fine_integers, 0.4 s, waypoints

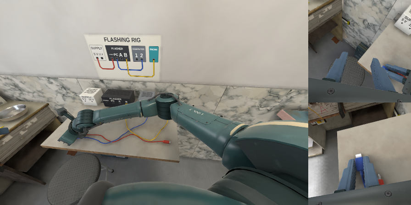R 522 210 15, 40 64 -66, 85 -53 0, 15. L 488 341 163, 73 -4 -68, -5 -100 1, 46. Base. Head -25 39. Camera 106 -37 438, 70 -33 -63, -43 -90 0
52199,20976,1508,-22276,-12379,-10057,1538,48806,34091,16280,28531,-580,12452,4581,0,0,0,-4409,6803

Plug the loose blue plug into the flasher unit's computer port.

52095,20821,2718,-22410,-12289,-9929,26,48942,34059,16215,28535,-578,12435,4581,22,7,-1,-4404,6802
